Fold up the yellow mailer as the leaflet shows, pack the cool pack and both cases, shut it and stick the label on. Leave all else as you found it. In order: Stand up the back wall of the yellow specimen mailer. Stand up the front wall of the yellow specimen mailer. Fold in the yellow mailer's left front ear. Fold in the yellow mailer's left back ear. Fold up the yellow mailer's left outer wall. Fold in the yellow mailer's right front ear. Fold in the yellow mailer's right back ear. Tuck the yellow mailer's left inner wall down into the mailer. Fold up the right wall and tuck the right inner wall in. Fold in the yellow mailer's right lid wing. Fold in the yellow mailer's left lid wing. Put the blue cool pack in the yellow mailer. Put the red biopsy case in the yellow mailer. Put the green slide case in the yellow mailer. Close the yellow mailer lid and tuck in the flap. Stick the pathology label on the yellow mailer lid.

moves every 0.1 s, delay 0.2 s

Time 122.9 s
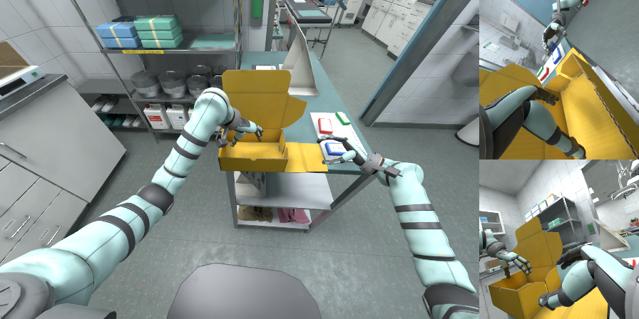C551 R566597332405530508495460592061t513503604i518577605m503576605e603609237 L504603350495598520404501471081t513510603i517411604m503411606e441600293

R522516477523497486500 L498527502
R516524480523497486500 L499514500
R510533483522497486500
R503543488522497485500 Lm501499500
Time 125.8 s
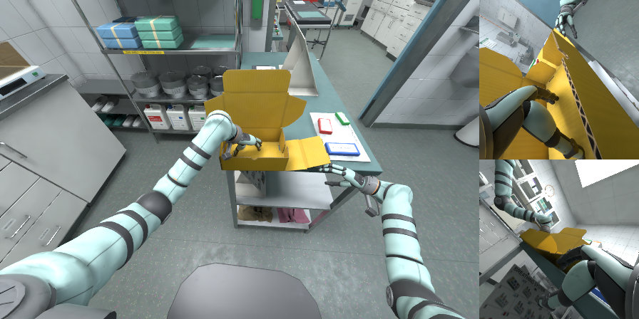C551 R575624329430559541449419529061t513502604i518577605m505574605e590617241 L504619354495598521405501470081t512510603i518410604m504407605e439604291

R482460509496490493500m498503499 Li500502500m502501500
R477464515497486494500 Lt505496501m502502501
R473469519498485495500 Lt505496501i500504501m501503501
R470474521499485498500m500501500 Li500506502m501504501
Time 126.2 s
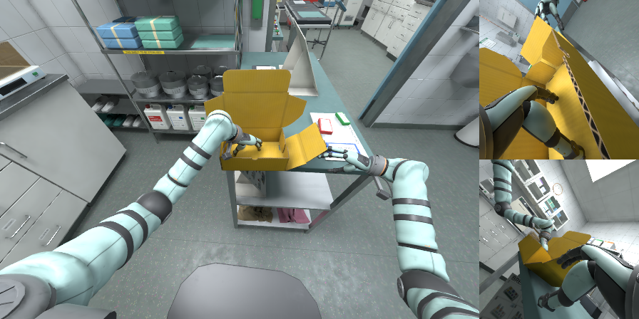C551 R569607332433568530438427528063t513502604i518577605m503577605e596612245 L504619354494598521405501470081t512511602i518410603m504407605e439603291

R468480520500485500500m500501501 L498508499i500508502
R467486519500486500500 Li500509503m501504501
R467492517500488500500m501499500 Li500511503m501505501
R468495515500489500500 Li500512503
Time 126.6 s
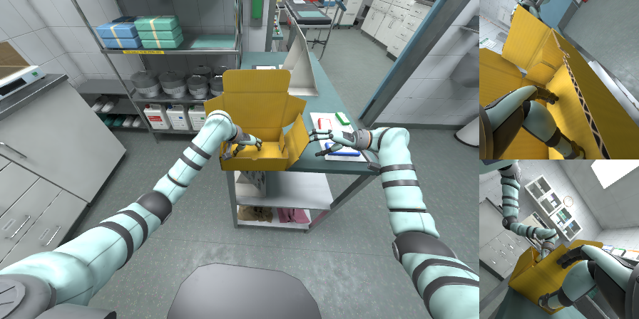C551 R556597340430570513431429513063t513502604i518576605m502579605e596602263 L504619354495598521405501470081t512511602i517411604m504408605e439604290

R469502512501492500500 Li501513503m501505501
R468512509 Li501514503
R475513505
R487507502500500499500i499501500 Lm501504501
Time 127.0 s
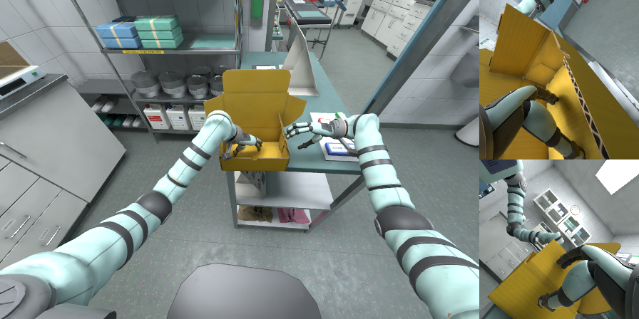C551 R542597345429570503430429503063t513502604i518576605m503577605e588596275 L505619354496598521405502470081t512511602i517413604m504410605e439604290

Rm500500501 Lt506495501
Rm500500501
Li502512502m500502500
hold
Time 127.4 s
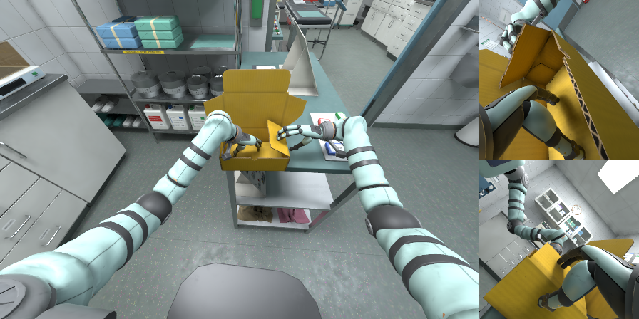C551 R538600346429570503430429502063t513502604i517577605m504577605e584597276 L505618354496598521405502470081t513511602i517415605m504412606e439604290

Lm500501500
Lm499499500
Lm499498500
Lm499498500
hold
Li503511503
Rm500499500
Lt504496500i503511502
hold
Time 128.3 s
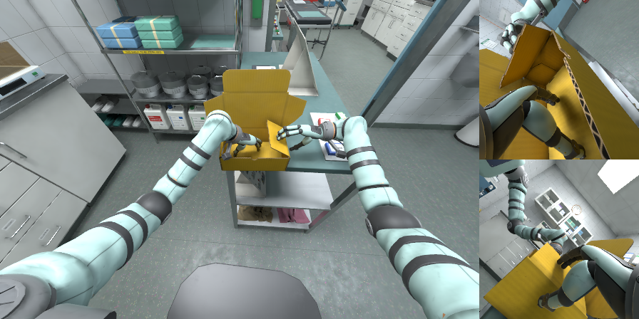C551 R538600346429570503430429502063t513502604i517577605m504578605e584597276 L505618354496598521405502470081t513510602i517415605m503411606e439604290

hold
R493504505504499492500t500506500i501496500m500495500
R488508509507499484500t500512500i501490500m500490500
R490508508508500480500t500514500i500488500m500488500
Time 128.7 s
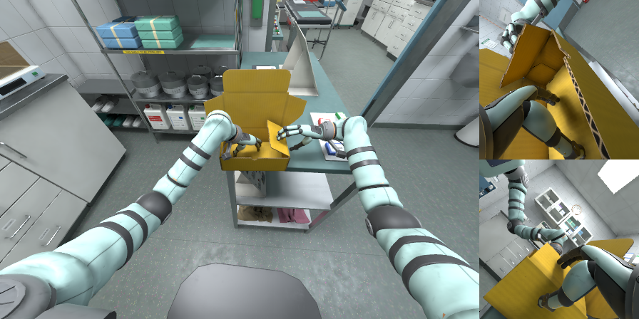C551 R538600347430571504429430502063t513502604i517577605m504577605e584597276 L505618354496598521405502470081t513510602i517414605m503411606e439604290

R493507505507502477500t500511500i500488500m500488500
R495506503506503477500t499506500i500498500m499500500
R496505502505503478500t499505500m500504500 Lt503496501
R497505502505504480500t499508499i500497499m500500499
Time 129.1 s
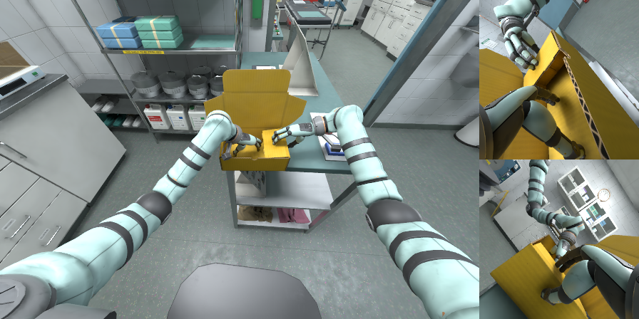C551 R535604350455589513410456496042t514512604i518566606m504566605e584594279 L505618354496598521405502470081t513510602i517414605m503411606e439604290

R498505502505504481500e499498502
R498505501505504482500i499495500 Lt503495501
R499505502505504484500i499495500m500498500
R500507503507502491500t499504500i499495500
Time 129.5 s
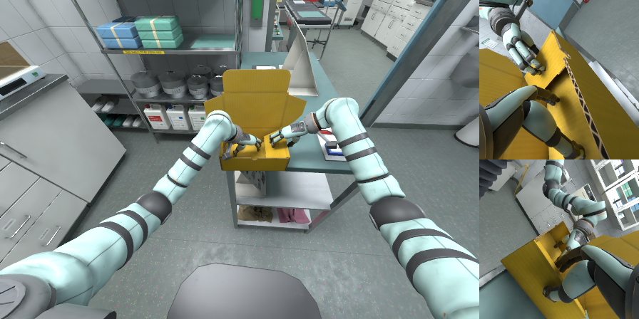C551 R535607350485596522401484499038t514516604i518567605m504567604e585592280 L505618354496598521405502470081t513510602i518415605m503411606e439604290

R501510504510500498500t499504500i500495500m500498501
R502511504512499502500m500498500 Lt503496501
R502511504512499503500t500505500i500496500m500498500
R502512504512498503500t500506499i500495499m500497499
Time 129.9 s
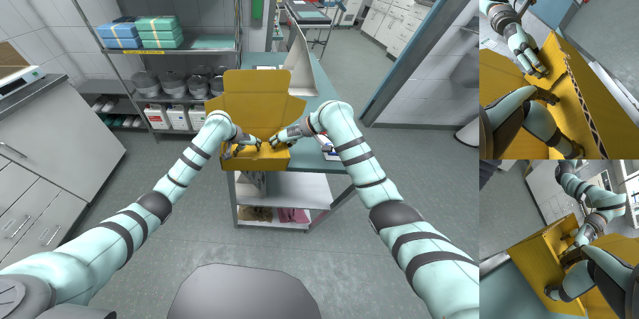C551 R536610352495594534400495500033t513518604i518564605m504565605e586594278 L505618354496598521405502470081t513509602i518415605m503411606e440604290

R502511504511498503500t500506499i500494499m500497500
R501507503507499502500t500507499i500493499m500497500 Lt503497500
Rt500508498m500497500
Rt500509498i500494499m500497499
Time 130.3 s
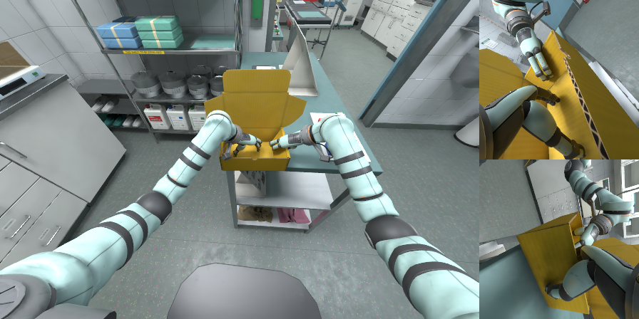C551 R536614354491587549400491497027t513521604i518561605m504562604e584602272 L505618354496598521405502470081t513510602i518415605m503411606e439604290

Rt501510497i500494499m500497499
Rt500507499i500495500m500499500
Rt500504500i500497500
R500501500t501513497i499491498m500498500 Lt503496501
R501501501500499501500t501515496
R502500501500499502500t501517495i499488497m500495499
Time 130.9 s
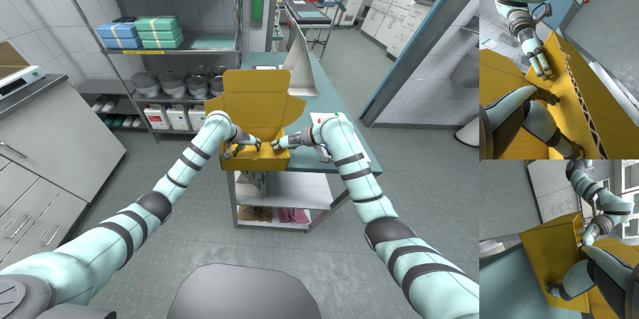C551 R537614354491586550400491497023t513522604i518559605m504558604e584602271 L505618354496598521405503470081t513510602i518415605m503411606e439604290

R503500501499499503500t501517495i500487497m500495499
R503500501t502517494i500486496m500494498 Lt503496501i502511502
R503499500500499502500t502518494i500485496
R504498500500499502500i499484495m500493498
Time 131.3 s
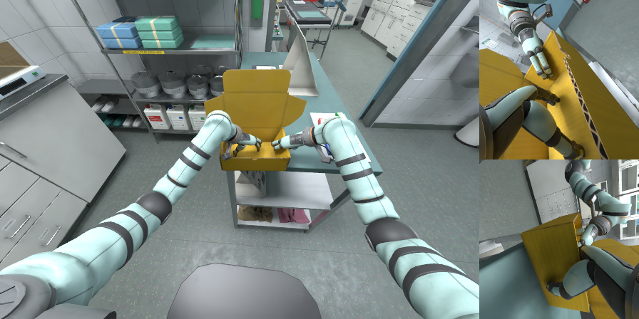C551 R537614354488586550401488496020t512525604i517559605m504557604e585603271 L505618354496598521405503470081t513510602i518415605m503411606e439604290

R505498500500499502500t502518494i499483495
R505498500500499502500t502519493i499482494m500492497
hold
R503497500t502519492i500480493m500490496
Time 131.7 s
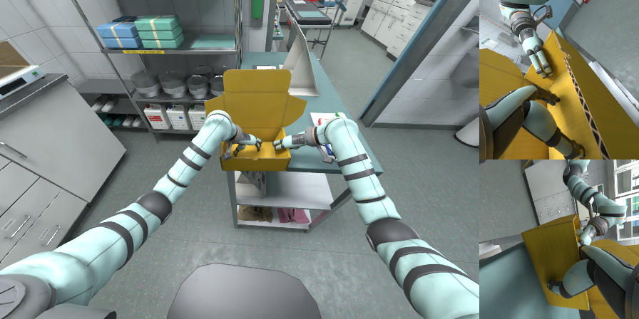C551 R538614354485586549401486494019t513527603i517559605m503558605e585603270 L505618354496598521405502470081t514509602i518415605m503411606e440604290

R502496500t502520491i500479493m500489496 Li501511502
R502496500t502521491
Rt502522490i499481493m501491497 Lt503497500
Rt502523489m501492497
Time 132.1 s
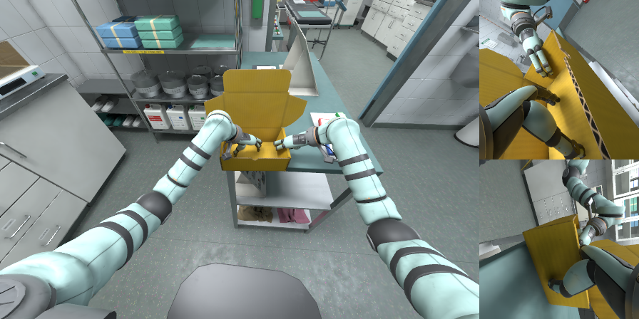C551 R539614354484586549401485494012t513530603i518555604m503555604e586602270 L505618354496598521405502470081t514509602i518415605m503411606e440604290

Rt502524488i498483493m501492497
Rt502525487i498484493m500492497
R500496499t503526487
Rt503527486i499483493m500492497
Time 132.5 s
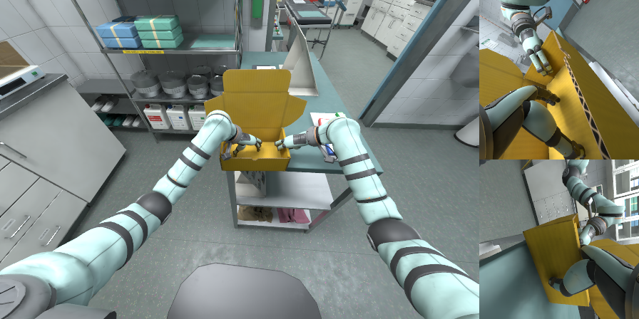C551 R539614354484586549401485494004t513532603i518549603m504550603e586602270 L505618353496598521405503470081t514510602i518415605m503411606e439604290

Rt503529484i498482492m500491496
Rt503530483i498481491m500490496 Lt503496501
hold
R500498500500501498500
R499501501500503494500
R498504501500505491500
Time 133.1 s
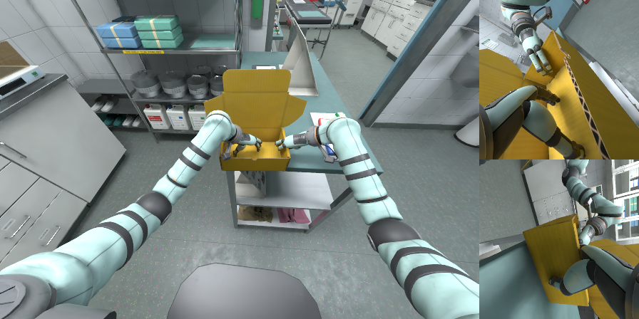C551 R539614353484586549401485494003t513533603i519549604m503549604e586602270 L505618353496598521405503470081t513510602i518416605m503411606e439604290

R498506502500506490500
R498509503500504492500 Lt504496501
R499513504500502496500
R500516505
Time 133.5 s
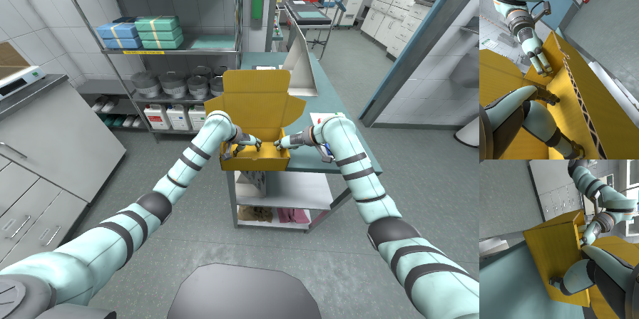C551 R539614354497587550400496501003t513533603i519548604m503549603e586602272 L505618354496598521405503470081t513510602i517415605m503411606e439604291

R500519506t505531482i498481491
R501520506e492507498
R501519506 Lt505498500
hold
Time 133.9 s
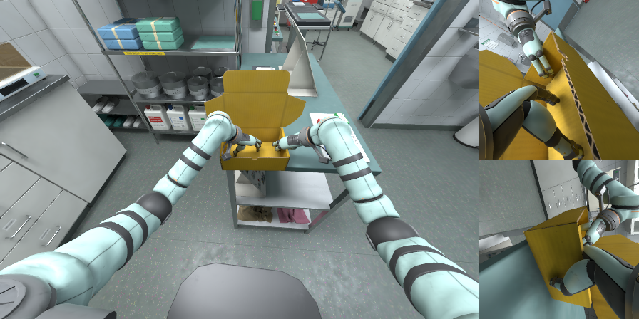C551 R539616356500586551400499502003t511533603i518548604m503549603e585602273 L505619355496598521405503470081t512508602i517416605m503411606e440604292

hold
Li503510502
hold
hold
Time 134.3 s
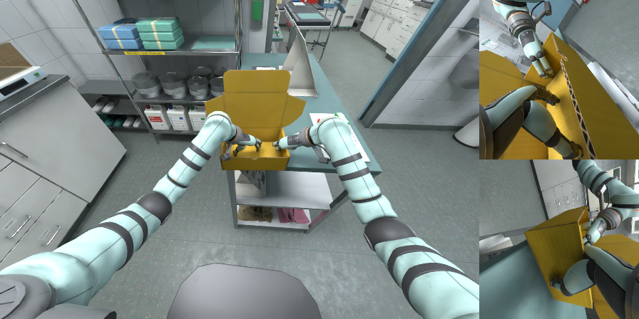C551 R539616356500586551400499503003t510533603i517548604m503549603e584603273 L505619355496598521405503470081t511508602i517416605m503411606e440604292

hold
hold
Li503510502
hold
hold
hold
Li504510502
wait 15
Li503509502
hold
hold
Li503509501
hold
Li503508501
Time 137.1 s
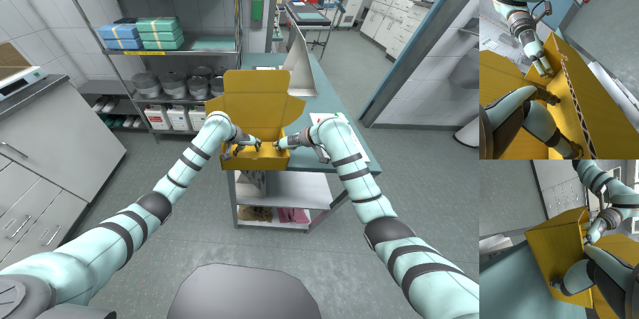C551 R539616356500586551400499503003t510533603i517548604m503549603e584603273 L505618355496598521405503470081t512508602i518417606m503411606e440604292

hold
Li503509502
hold
Li503510502
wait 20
Li502510502
hold
hold
hold
hold
hold
hold
Li503509502
hold
hold
Li503508501
hold
Li503507501
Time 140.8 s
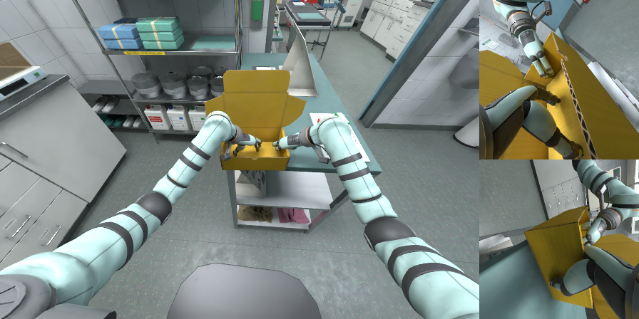C551 R539616356500586551400499503003t510533603i517548604m503549603e584603273 L505618355496598521405503470081t512508602i517417606m503411606e440604292

hold
Li503508502
hold
Li503509502
hold
hold
Li503508501
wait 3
Li503509502
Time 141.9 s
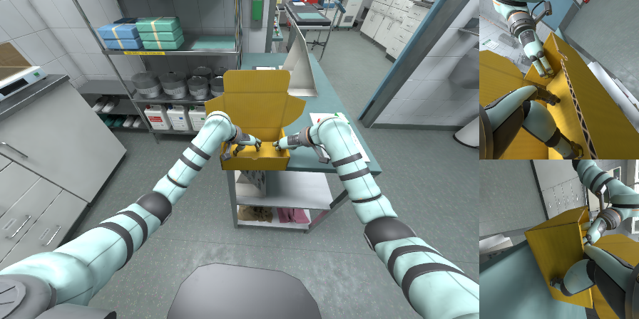C551 R539616356500586551400499503003t510533603i517548604m503549603e584603273 L505618355496598521405503470081t512508602i518416605m503411606e440604292

hold
Li503510502
hold
R501517506t505523489i499486494m501494498
R501512505t501507498i500496499m500498500
R501507503t500499500i501500500m500501500
R501501502500500500500t500499500i501501500
R501496500t500499500i500502500m500502500
R501490496t500499500i500502500m500502500
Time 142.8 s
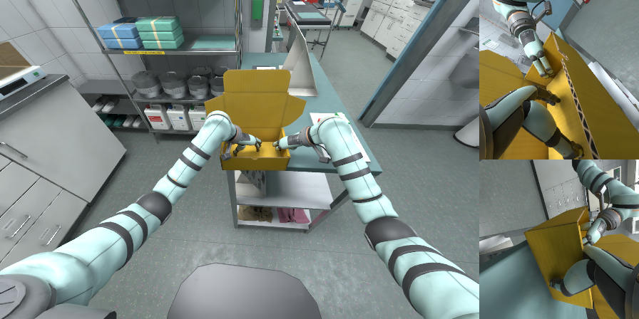C551 R539615355501587550400499502005t510531603i517549604m503549604e585602272 L505618354497598521405503470081t512509602i518417606m503411606e440604291

R500484492t500492500i500507500m500507500 Li500509502
R500478490t501485501i500514501m500513501
R500473489t502481501i500518501m500518502
R500470488i500513501m500512502 Li500508501
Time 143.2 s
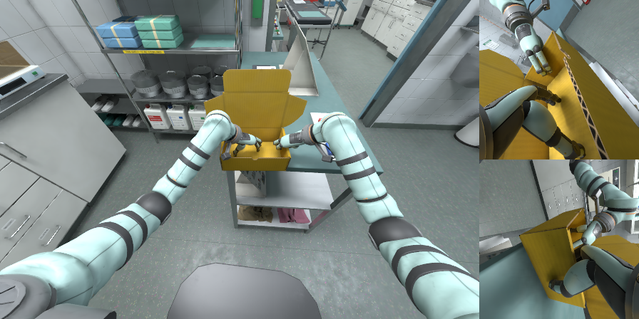C551 R539611352501586550400499503012t510528603i517552604m503553603e587601271 L505618354497598521405504470081t514509602i519418606m503411606e439604290

R500472489499499499500i500506500 Li500507501
R500484494m500502500e503494504 Lt503497501i500506501
hold
Li500505501
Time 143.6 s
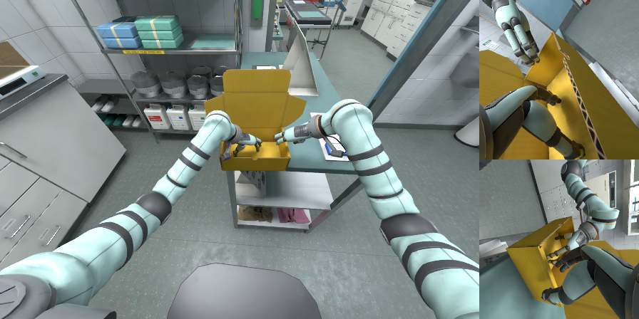C551 R539599347501586550400500502046t512510604i517569605m503569606e592596273 L505618354497598521405504471081t514509602i518418606m503411606e439604290

hold
hold
Li499504500
R500501501
R500502501
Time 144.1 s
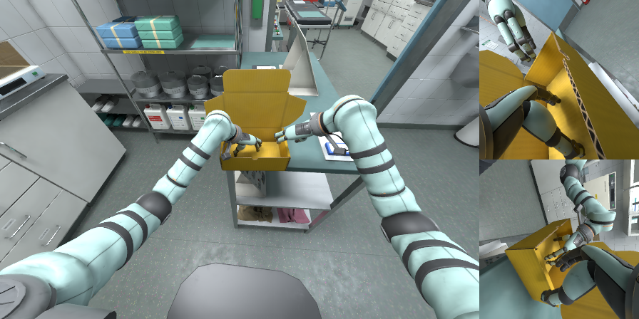C551 R539597347501587550400500502047t512509604i517569605m503570605e591596274 L505618354497598521404503471081t513509602i518418606m503411606e439604290

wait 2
Li500505501
Li500506501
hold
Li500507502
Li499508502
hold
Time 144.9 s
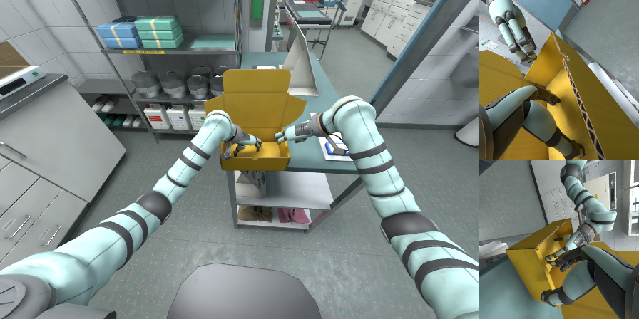C551 R539598347501587550400500502047t512509604i517569605m503570605e591596274 L505618354497598521404503471081t513509602i518418605m503411606e439604290

hold
hold
hold
Li500507501
hold
Li500506501
hold
hold
hold
hold
Li500505501
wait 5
Li500504501
hold
hold
Li500504500
Li500503500
hold
hold
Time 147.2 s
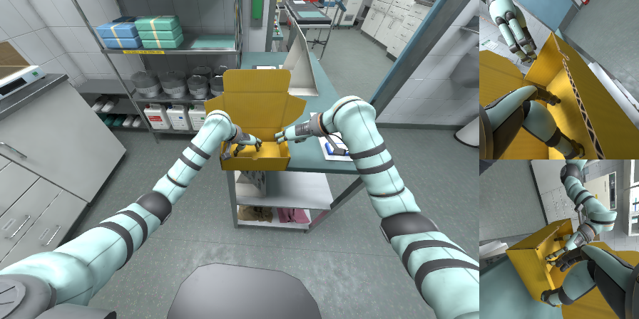C551 R539598347501587550400500502047t512509604i517569605m503570605e591596274 L505618354497598521404503471081t513508602i518418606m503411606e439604291

hold
Li499504501
Li499505501
hold
hold
Li500506501
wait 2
Li500507501
hold
R500499501499501501500
R507497504494505506500 Li500508502
R517494508488510512500
R522493510484513516500
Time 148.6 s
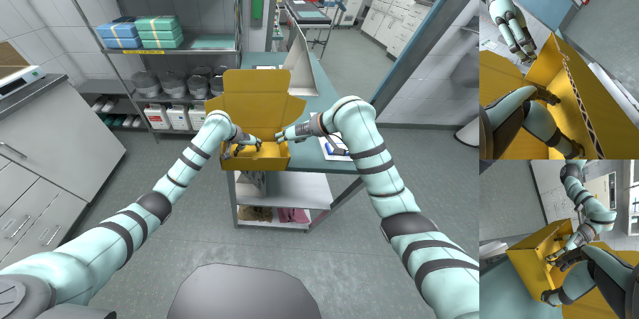C551 R539598347501587549400499502047t512509604i517569605m503570605e591596274 L505618354497598521404503471081t513509602i518418606m503411606e439604290

R523493511483514517500
R523492511483514517500
R523493510483514517500 Li500507501
R523493510483514517500 Li500506501
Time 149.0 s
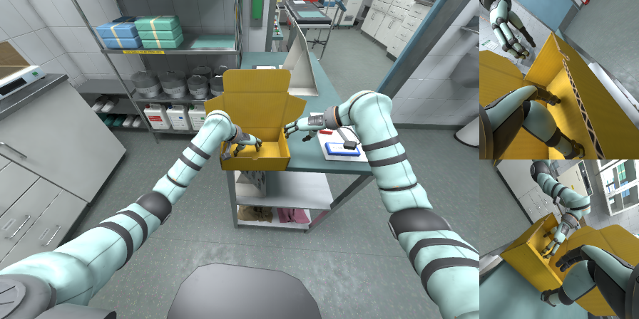C551 R547595350488594530404480522048t512509604i517569605m503570605e595593274 L505618354497598521404503471081t513509602i517418606m503411606e439604290

R523493510483514516500
R522494510483514516500 Li500505501
R520495511483514517500
R516497513483514517500
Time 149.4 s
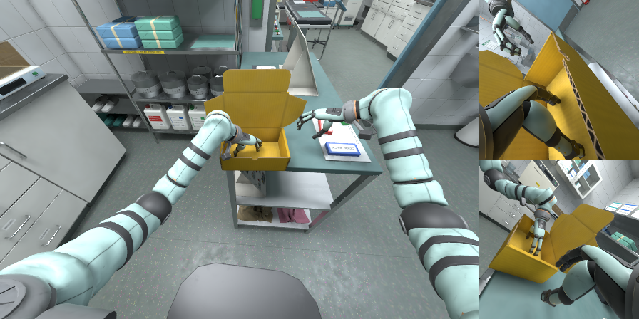C551 R557592353467594510419467548048t512509604i517569605m503570605e598589275 L505618354497598521404503471081t513509602i518418606m503411606e439604290

R512499516484514516500 Li500504500
R507500518484514516500
R503501520483514516500
R500502521483514516500
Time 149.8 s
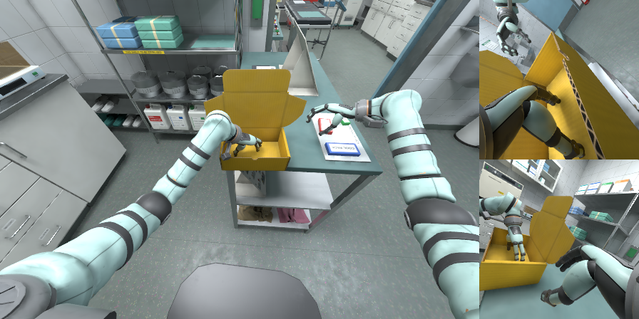C551 R563591358445583496441464572048t512509604i517569605m503570605e599586276 L505618354497598521404503471081t513509602i517418606m503411606e439604290

R498503522483514516500
R497503522483514517500 Li500505501
R497504522484515517500 Li500506502
R497504521484515516500 Li500507502
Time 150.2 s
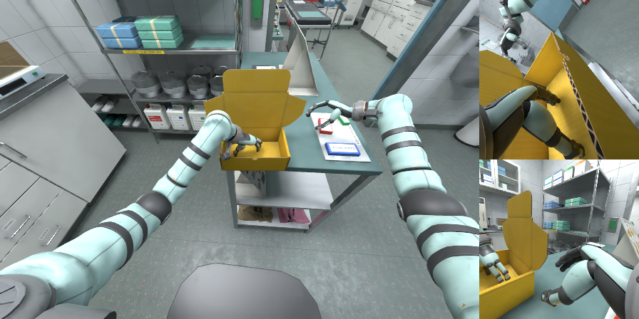C551 R564591367424564490466474590048t512509604i517569605m503570605e595583281 L505618354497598521404503471081t513509602i517418605m503411606e439604290

R497504521483514516500
R491504521484514516500
R484503519485513515500
R475502507489509510500
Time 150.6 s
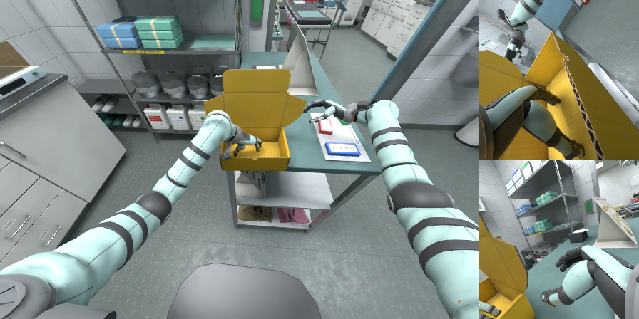C551 R562592376409540495491493599048t512509604i517569605m503570605e590581284 L505618354497598521404503471081t513509602i517418606m503411606e439604290

R468501493 Li500506501
R476501482 Li499505501
R490502478
R495504478
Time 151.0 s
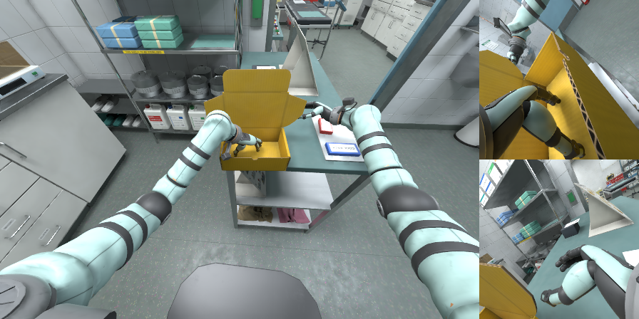C551 R552592379403526502505509600048t512509604i517569605m503570605e588587282 L505618353497598521404503471081t513509602i518418606m503411606e439604290

R493506479t501498500 Li500504500
R490505482
R487502487t499495500 Li500503500
R484499492t498493500e496508495
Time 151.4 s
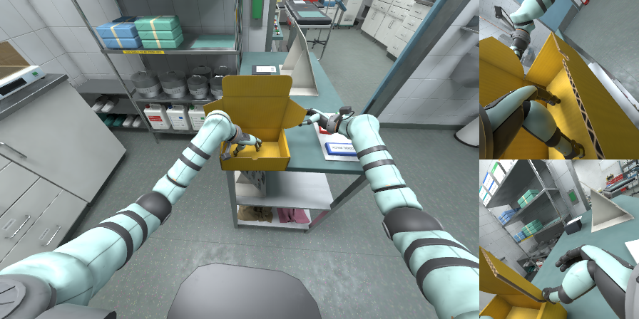C551 R548594370403526503505508600044t514513604i517569605m503570605e592595273 L505618353497598521404503471081t513509602i517418606m503411606e439604290

R482496495t498492500 Li500504501
R481493499
R480490502t499493500 Li500505501
R480489504 Li500506501
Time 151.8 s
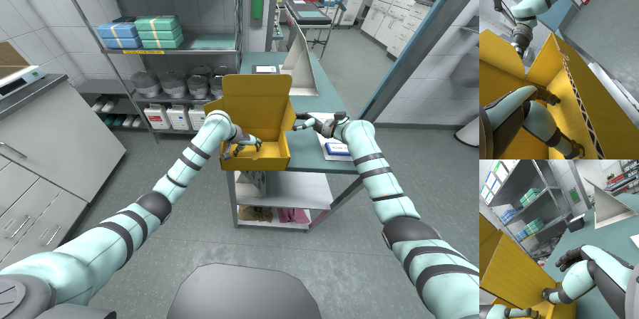C551 R542594365403526502505508600045t513511604i517569605m503570605e592599270 L505618354497598521404503471081t513509602i517418606m503411606e439604290

R480491506
R485494505t502500501
Rt502502501 Li500507501
Rt503503501
